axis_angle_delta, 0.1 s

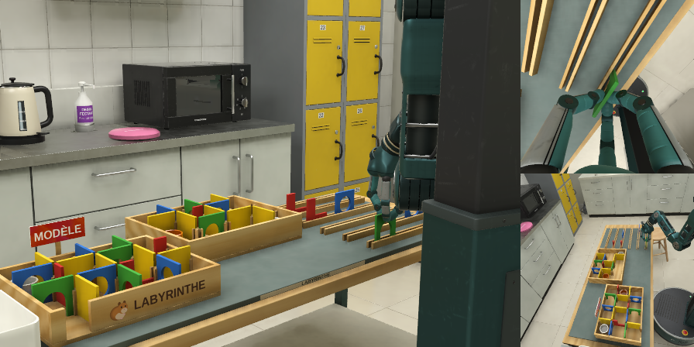R 408 -178 82, 0 -1 -100, -96 -28 0, 2, tips 0 -13 153, 7 4 151, -6 4 151. Base. Camera -803 724 486, 88 -42 -20, -43 -90 0

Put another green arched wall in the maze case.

position: 0.0 0.0 2.8; gripper: 0.0; thumb: 0.0 1.9 -1.0; index: -1.5 -0.9 -1.0; middle: 1.5 -0.9 -1.1
base: 0.0 0.0 0.0
